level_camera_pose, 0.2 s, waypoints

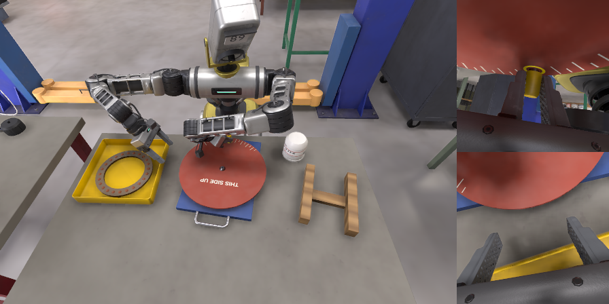R -262 660 574, 51 85 -10, -18 0 -98, 80. L -29 702 673, 55 71 45, -64 0 77, 18. Base. Camera 762, -3 76 65, 100 4 0
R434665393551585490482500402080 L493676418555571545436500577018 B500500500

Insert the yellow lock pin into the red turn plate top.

R435665393551585491482500402080 L493676418554571545436500577000
